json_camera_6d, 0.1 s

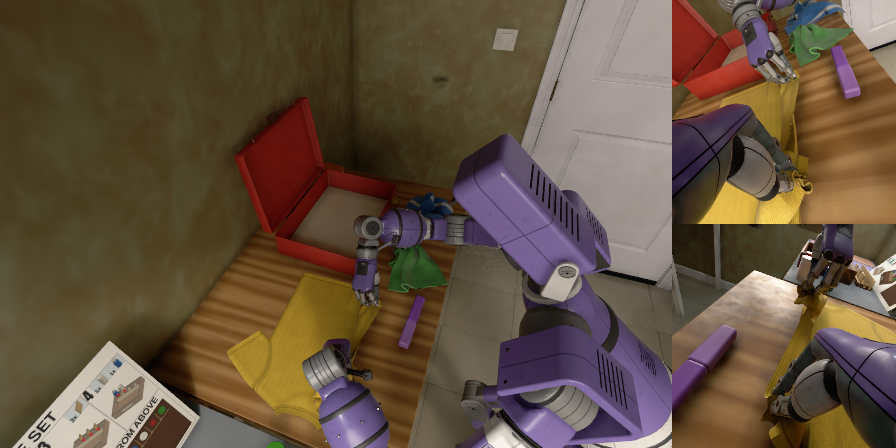R 116 226 1185, 30 77 56, -44 64 -63, 0, tips 14 38 125, 20 53 126, 1 50 126, -12 47 122. L 25 363 991, 15 76 63, -4 64 -76, 0, tips 11 -40 124, 21 -49 125, 3 -52 125, -13 -47 121. Base. Camera 1009, -3 -74 -67
{"right": {"position": [0.116, 0.226, 1.185], "rotation": [0.847, 0.060, -0.529, -0.441, 0.635, -0.634], "gripper": 0.000, "thumb": [0.014, 0.038, 0.125], "index": [0.020, 0.053, 0.126], "middle": [0.001, 0.050, 0.126], "ring": [-0.012, 0.047, 0.122]}, "left": {"position": [0.025, 0.363, 0.991], "rotation": [0.988, -0.091, -0.123, -0.036, 0.643, -0.765], "gripper": 0.000, "thumb": [0.011, -0.040, 0.124], "index": [0.021, -0.049, 0.125], "middle": [0.003, -0.052, 0.125], "ring": [-0.013, -0.047, 0.121]}, "base": [0.000, 0.000, 0.000]}

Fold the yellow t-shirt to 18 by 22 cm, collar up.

{"right": {"position": [0.131, 0.232, 1.181], "rotation": [0.871, 0.133, -0.474, -0.443, 0.629, -0.639], "gripper": 0.000, "thumb": [0.019, 0.075, 0.106], "index": [0.019, 0.030, 0.115], "middle": [0.005, 0.039, 0.119], "ring": [-0.012, 0.047, 0.122]}, "left": {"position": [0.061, 0.374, 0.982], "rotation": [0.992, -0.069, -0.103, -0.033, 0.656, -0.754], "gripper": 0.000, "thumb": [0.020, -0.073, 0.107], "index": [0.019, -0.028, 0.115], "middle": [0.005, -0.042, 0.120], "ring": [-0.013, -0.047, 0.122]}, "base": [0.000, 0.000, 0.000]}
